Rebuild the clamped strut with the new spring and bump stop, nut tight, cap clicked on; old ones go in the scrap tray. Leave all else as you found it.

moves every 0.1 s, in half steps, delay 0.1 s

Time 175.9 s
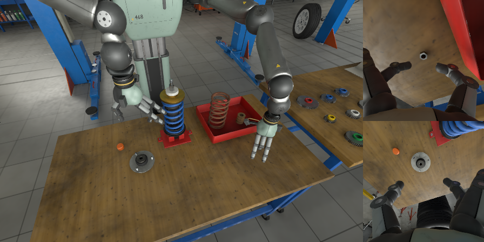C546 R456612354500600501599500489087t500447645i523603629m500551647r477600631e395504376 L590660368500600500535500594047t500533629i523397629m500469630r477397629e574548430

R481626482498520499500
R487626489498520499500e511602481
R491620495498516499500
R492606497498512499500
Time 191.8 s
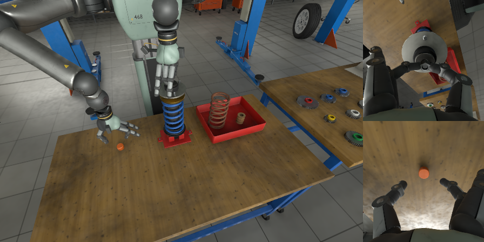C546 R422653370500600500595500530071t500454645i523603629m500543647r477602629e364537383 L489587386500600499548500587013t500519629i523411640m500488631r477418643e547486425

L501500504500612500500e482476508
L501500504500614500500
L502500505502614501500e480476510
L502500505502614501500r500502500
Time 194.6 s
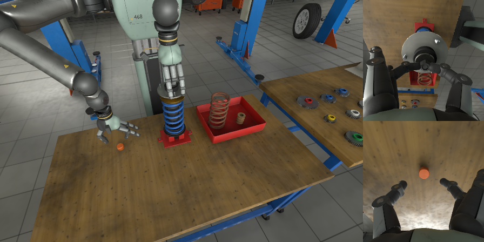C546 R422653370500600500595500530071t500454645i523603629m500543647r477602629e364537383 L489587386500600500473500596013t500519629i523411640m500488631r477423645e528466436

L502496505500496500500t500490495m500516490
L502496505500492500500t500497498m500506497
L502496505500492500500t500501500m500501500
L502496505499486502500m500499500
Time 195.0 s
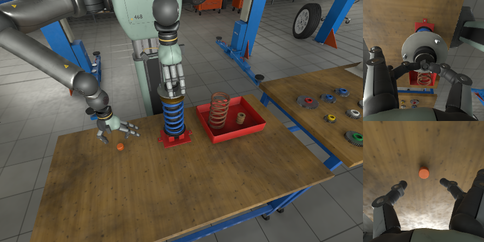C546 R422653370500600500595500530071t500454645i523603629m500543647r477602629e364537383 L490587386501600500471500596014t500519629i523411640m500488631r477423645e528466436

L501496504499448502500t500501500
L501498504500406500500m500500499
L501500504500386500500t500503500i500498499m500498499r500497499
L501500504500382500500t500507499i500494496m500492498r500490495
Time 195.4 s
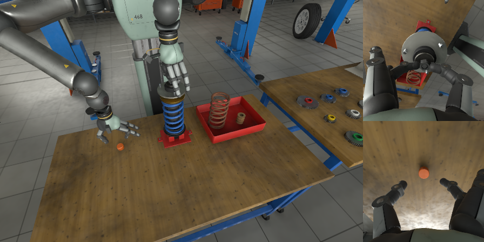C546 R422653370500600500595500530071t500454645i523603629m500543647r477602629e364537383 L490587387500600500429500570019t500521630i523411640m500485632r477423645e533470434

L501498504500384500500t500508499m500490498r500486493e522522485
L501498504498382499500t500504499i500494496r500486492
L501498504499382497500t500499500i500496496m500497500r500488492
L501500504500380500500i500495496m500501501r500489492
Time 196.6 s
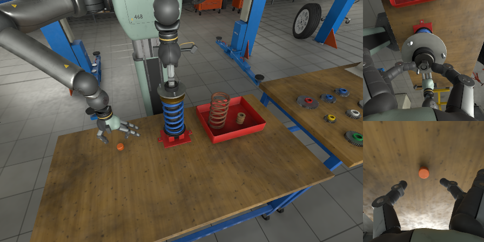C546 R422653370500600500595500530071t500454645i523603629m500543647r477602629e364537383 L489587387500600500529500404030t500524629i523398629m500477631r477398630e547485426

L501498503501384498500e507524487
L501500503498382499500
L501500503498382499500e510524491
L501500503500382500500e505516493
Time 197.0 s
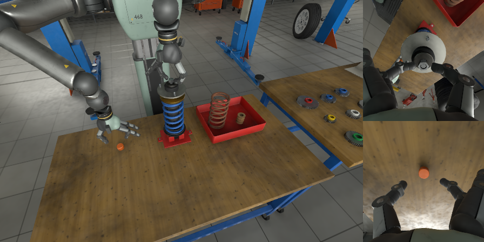C546 R422653370500600500595500530071t500454645i523603629m500543647r477602629e364537383 L489587387500600500587500451030t500524629i523397629m500477631r477398630e549489424

L501498503500384500500e498500499
L501498503498384499500
L501498503498382499500e498500499
L501498503500390500500e497496501
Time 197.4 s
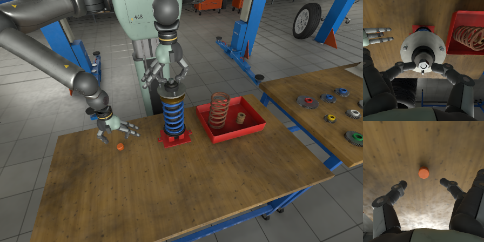C546 R422653370500600500595500530071t500454645i523603629m500543647r477602629e364537383 L489587387500600500589500545030t500524629i523397629m500477631r477398630e550491423

L501498503500430500500
L501500504500474500500
hold
hold
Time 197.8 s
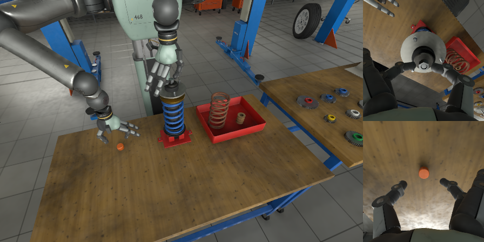C546 R422653370500600500595500530071t500454645i523603629m500543647r477602629e364537383 L489587387500600500562500579030t500524629i523397629m500477631r477398630e549491423

L501498503500482500500t500499500m500502500
L501496503500468500500t500496500m500505500
L501496503500476500500t500495500m500505500
L501498503500500500500m500505500
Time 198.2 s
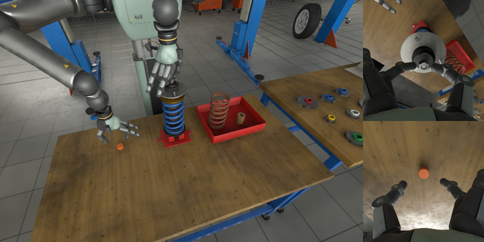C546 R422653370500600500595500530071t500454645i523603629m500543647r477602629e364537383 L489587387500600500552500585027t500524629i523397629m500479631r477398630e550492423

L501500504500548500500t500497500m500505500e495488502
L501500504499590502500t500497500m500505500
L501498504499610502500t500497500m500505500e490476509
L503500503500612500500t500499499m500504498
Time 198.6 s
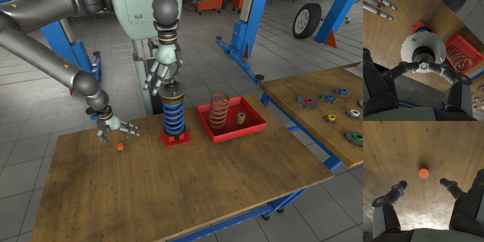C546 R422653370500600500595500530071t500454645i523603629m500543647r477602629e364537383 L489587387500600500576500565018t500520629i523397629m500484631r477398630e549490424

L503500503500614500500t500494496i500504504m500511493r500502502
L503500503500614500500t500490493i500506505m500518488r500505505e486478510
L503498503500614500500t500489493i500506505m500519488r500508506
L503496503500614500500t500488494i500506505m500520488r500507505
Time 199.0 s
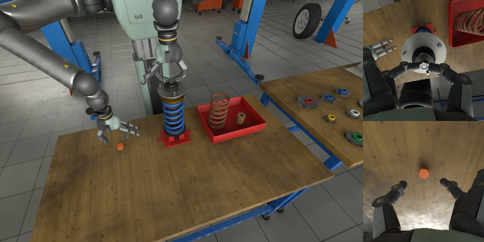C546 R422653370500600500595500530071t500454645i523603629m500543647r477602629e364537383 L489587387500600500597500477015t500518628i523402633m500486630r477401633e546484426

L504498501500612500500i500506505r500506505e484476509
L504498501500612500500i500507505r500507504
L503498503502614501500t500489494r500507504e480474510
L501498503502616501500i500504502m500521487r500507504
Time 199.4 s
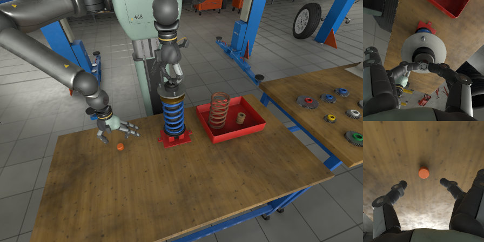C546 R422653370500600500595500530071t500454645i523603629m500543647r477602629e364537383 L489587387500600500548500412015t500518629i523409639m500485631r477411639e542478429

L502498501499616502500i500505503r500507504
L501498503499614502500i500506503r500507504e478478513
L501498503500612500500i500506503r500506503
L502498501500614500500
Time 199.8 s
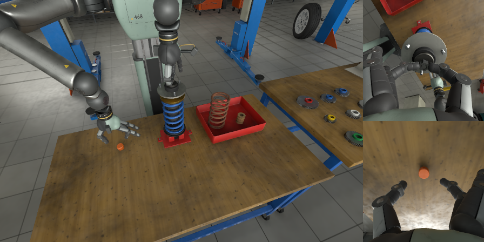C546 R423653370500600500595500530071t500454645i523603629m500543647r477602629e364537383 L489587387500600500465500406015t500518629i523415642m500486631r477419644e538473432

L502498501500612500500i500505502r500503501e475480510
L501498503500614500500
L501498503500614500500e485490505
L501498503499614502500
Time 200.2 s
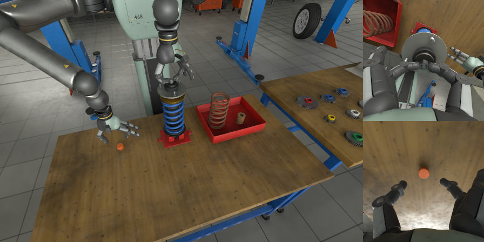C546 R422653370500600500595500530071t500454645i523603629m500543647r477602629e364537383 L490587387501600500407501463015t500518629i523421644m500486631r477422645e533470434

L501498503501614503500e501502498
L501498503500612500500e502506494
L501498503500614500500e502506494
L501498503500614500500
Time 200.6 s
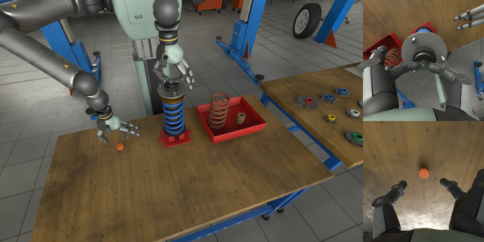C546 R422653370500600500595500530071t500454645i523603629m500543647r477602629e364537383 L489587387500600500407500535015t500518629i523421644m500486631r477422645e533469434

L501498503500612500500
L501498503500608500500
L503498503500566500500
hold
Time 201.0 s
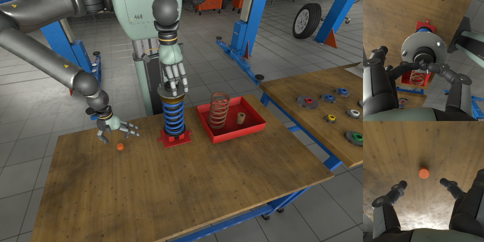C546 R422653370500600500595500530071t500454645i523603629m500543647r477602629e364537383 L489587387500600500469501595015t500518629i523421644m500486631r477422645e529467436

hold
hold
L503496503500496500500t500494497m500511494
L503496503500492500500t500500499m500501500
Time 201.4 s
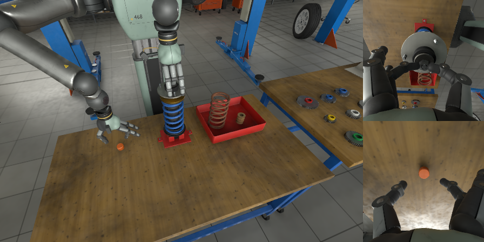C546 R422653370500600500595500530071t500454645i523603629m500543647r477602629e364537383 L489587387500600499473501596015t500518629i523421644m500486631r477422645e529467436

L503498503500492500500t500501500m500499500
L501498503500486500500t500501500
L501498503500448500500t500501500m500499500
L501500503499406502500t500501500m500499500
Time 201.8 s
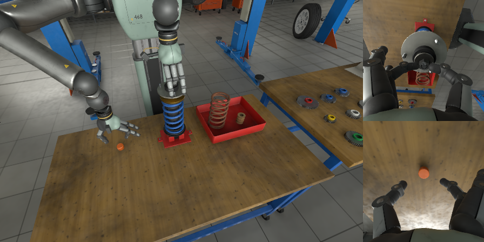C546 R422653370500600500595500530071t500454645i523603629m500543647r477602629e364537383 L489587387501600500466501594017t500519629i523421644m500485631r477422645e529467435

L503500503499384502500t500505500i500498499m500495500r500498499
L503500503500382500500t500508500i500489494m500493499r500488494e522522485
L501498504501384498500i500483490m500494499r500486492
L499498504498384499500t500503500i500484490r500486492
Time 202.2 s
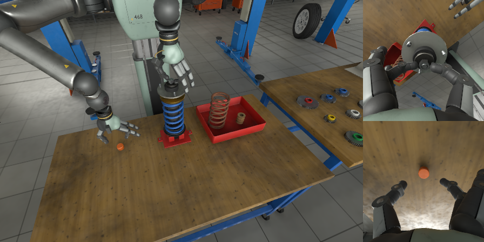C546 R423653370500600500595500530071t500454645i523603629m500543647r477602629e364537383 L490587387500600500410500544025t500523629i523418643m500480631r477419643e535471433

L501498504498382499500t500499500i500487491m500499500r500487491
L502500505500382500500i500492494r500489492
L501500503500382500500r500493494e516524485
L501500503500384500500i500498498
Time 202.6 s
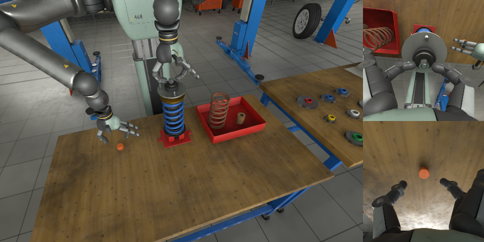C546 R422653370500600500595500530071t500454645i523603629m500543647r477602629e364537383 L490587387500600500414500449030t500525629i523399631m500477631r477400631e542478429

L499498504498382499500r500499499
L499498504499382497500
L501498504500380500500e511526487
L501500503500380500500r500496497
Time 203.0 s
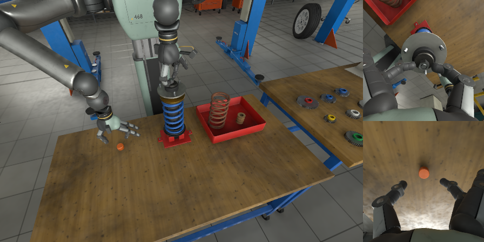C546 R422653370500600500595500530071t500454645i523603629m500543647r477602629e364537383 L489587387500600500485500401030t500525629i523398629m500477631r477400632e546483427

L501498503500384500500
L501498503500384500500r500498498e508524488
L501500503500382500500
L499500502498382499500
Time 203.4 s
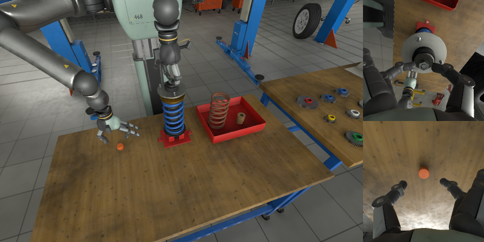C546 R422653370500600500595500530071t500454645i523603629m500543647r477602629e364537383 L489587387500600500558500418030t500525629i523397629m500477631r477397629e548487425

L499498502498382499500e506524489
L501498503500380500500e499508496
L503498503500380500500e496500499
L501498503500382500500e496502499
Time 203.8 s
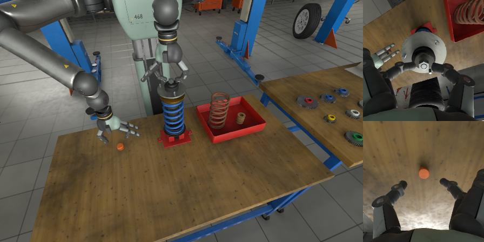C546 R422653370500600500595500530071t500454645i523603629m500543647r477602629e364537383 L489587387500600500600500493030t500525629i523397629m500477631r477397629e550491423

L501498503500384500500e496498501
L501500503500392500500
L503498503500430500500
L503500503500474500500
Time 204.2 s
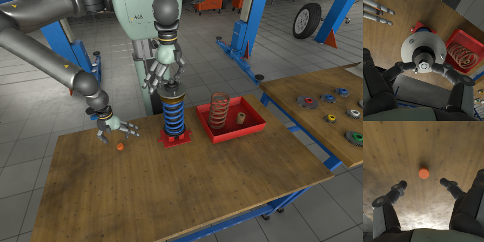C546 R422653370500600500595500530071t500454645i523603629m500543647r477602629e364537383 L489587387500600500571500570030t500525629i523397629m500477631r477397629e550491423

L501498503
hold
hold
hold
L501498503500490500500t500497500m500504500
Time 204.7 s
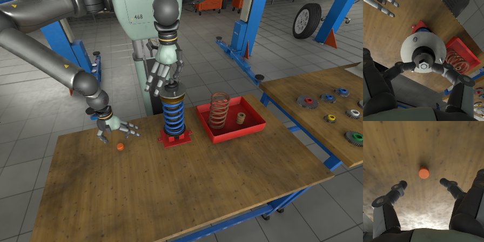C546 R422653370500600500595500530071t500454645i523603629m500543647r477602629e364537383 L489587387500600500563500578030t500525629i523397629m500477631r477397629e550492423

L501498503500482500500t500495500m500505500
Lm500505500
L501500503498506499500t500496500m500505500
L501500504500548500500t500497500m500505500e492486504
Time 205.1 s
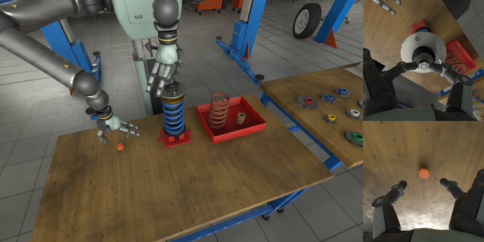C546 R422653370500600500595500530071t500454645i523603629m500543647r477602629e364537383 L489587387500600500557500582021t500521629i523397629m500482631r477397629e550492423

L501500504500588500500t500497500m500505500
L501498504500608500500t500497500m500501500
L501498504500610500500t500497497i500502502m500507496r500502502e488478509
L501498503501610503500t500493495i500506505m500514491r500506505
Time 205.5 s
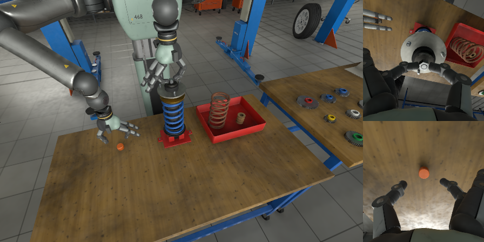C546 R422653370500600500595500530071t500454645i523603629m500543647r477602629e364537383 L489587387501600500595500531017t500519630i523397629m500485631r477397629e548488424

L501498503501610503500t500489493m500520487e486476510
L501498503500610500500i500506505r500506505
L501498503500612500500t500488494i500506505m500520488r500506505
L501498503500612500500i500507505r500506505e484478509
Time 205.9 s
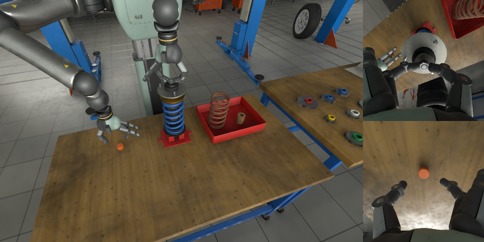C546 R422653370500600500595500530071t500454645i523603629m500543647r477602629e364537383 L489587387500600500588500452015t500518628i523404635m500486630r477403634e545483427

L502498501499612502500i500507505r500507505
L502498501500610500500i500506504e481476510
L502498501500612500500i500506503
L502498501500612500500i500504502r500503502
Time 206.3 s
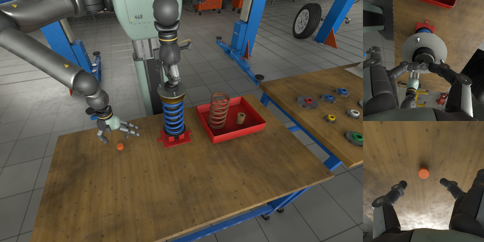C546 R422653370500600500595500530071t500454645i523603629m500543647r477602629e364537383 L489587387500600500523500403015t500518629i523412640m500486631r477411640e541477429

L501498503500610500500i500504502e477476511
L501498503500612500500i500505503
L502498501500610500500
L502498501501612503500e474480512
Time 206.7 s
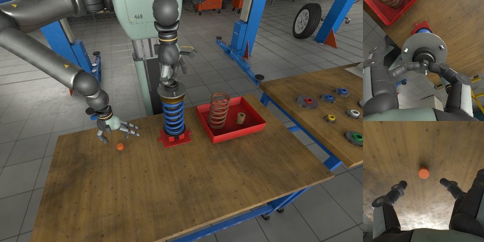C546 R422653370500600500595500530071t500454645i523603629m500543647r477602629e364537383 L489587387501600500453500412015t500518629i523417643m500486631r477413641e538474431

L501498503501610503500
L499498502500612500500e483490507
L499498502500612500500
L501498503499612502500e498500499
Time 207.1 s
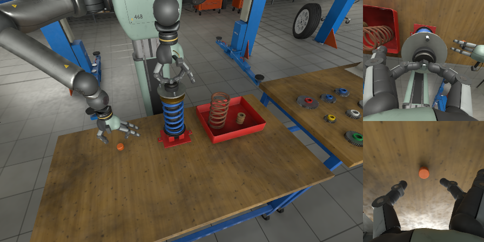C546 R422653370500600500595500530071t500454645i523603629m500543647r477602629e364537383 L490588387501600500401501487015t500518629i523420645m500486631r477413641e532469434

L501498503499610502500e503502497
L501498503500610500500e505508493
L499498502500612500500
L501498503500610500500
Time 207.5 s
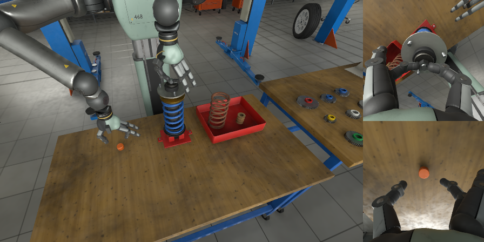C546 R422653370500600500595500530071t500454645i523603629m500543647r477602629e364537383 L489588387500600500417500556015t500518629i523420645m500486631r477413641e533469434

L501498503500604500500
L501498503502564501500
L501498503502524501500
hold
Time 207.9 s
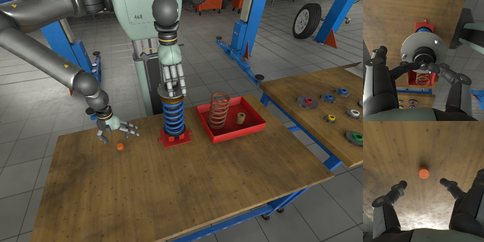C546 R422653370500600500595499530071t500454645i523603629m500543647r477602629e364537383 L489588387500600500471500596015t500518629i523420645m500486631r477413641e529467435

hold
L501498503500496500500t500491495m500516491
L501498503500492500500t500497498m500506497
L501498503500492500500t500501500m500500501
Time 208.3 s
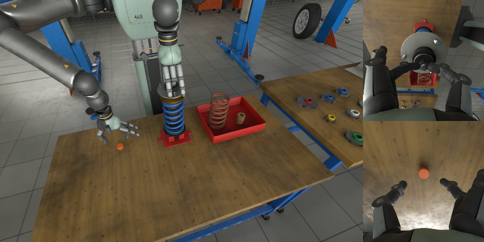C546 R422653370500600500595500530071t500454645i523603629m500543647r477602629e364537383 L489588387500600500471500596015t500518629i523420645m500486631r477413641e529467435

L503498503500486500500m500499500
L503498503498448499500t500501500
L502498505498406499500t500501500m500499499
L501500504500386500500t500503500m500497500
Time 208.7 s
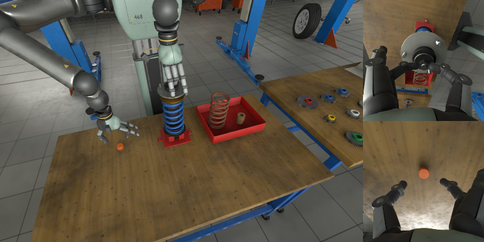C546 R422653370500600500595500530071t500454645i523603629m500543647r477602629e364537383 L489587387501600500446501584018t500519629i523420645m500484631r477413641e532469434

L501500503500384500500t500507500i500493496m500492499r500495496
L501500503498382499500t500508500i500488493m500492499r500492494e524522485
L501498504498382499500t500504500i500487492m500495499r500491493
L501498504500382500500t500501500i500489492m500499500r500489492
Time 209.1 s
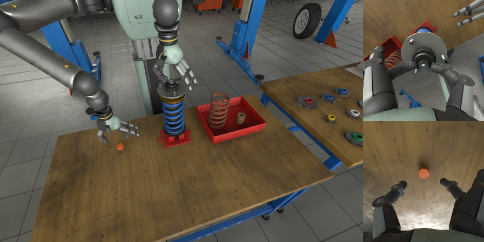C546 R422653370500600500595500530071t500454645i523603629m500543647r477602629e364537383 L489588387500600500403500524029t500524629i523414641m500478631r477410639e537473432

L501500503500382500500t500498500i500491493m500501500r500491493
L501500503498382499500i500491493e517524487
L501498504498382499500r500498498
L501498504500382500500
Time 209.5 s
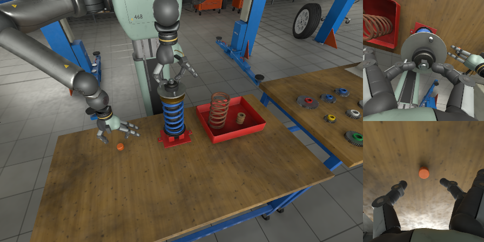C546 R422653370500600500595500530071t500454645i523603629m500543647r477602629e364537383 L489588387500600500420500440030t500525629i523401632m500477630r477399630e542478429

L501498504500384500500r500498498
L501500503500380500500i500499499r500497497e511524487
L501500503500382500500
L501500503501380498500
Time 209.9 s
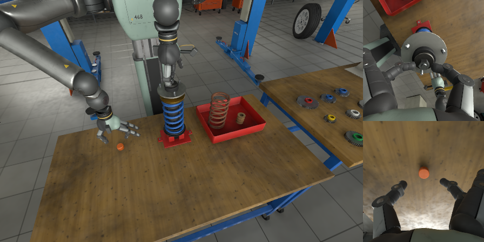C546 R422653370500600500595500530071t500454645i523603629m500543647r477602629e364537383 L489587387500600500495500400030t500524629i523398630m500477630r477400631e546484426

L499498502501382498500
L499498502498384499500e508522490
L501498503498384499500
L502498505500380500500
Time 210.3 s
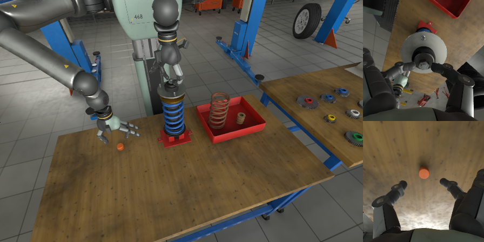C546 R422653370500600500595500530071t500454645i523603629m500543647r477602629e364537383 L489587387500600500581500441029t500524629i523397629m500477630r477400631e549490424

L501500503500380500500e499508496
L502500501498382499500e494498500
L499498502498382499500e494494500
L501498504500382500500e498500499
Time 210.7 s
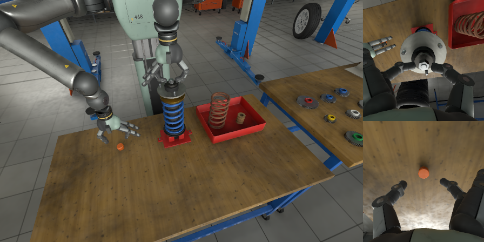C546 R422653370500600500595500530071t500454645i523603629m500543647r477602629e364537383 L489588387500600500597500525029t500524629i523397629m500477630r477400631e549491423

L503498503500390500500
L503498503500430500500
L501498503500474500500
L501500503500496500500
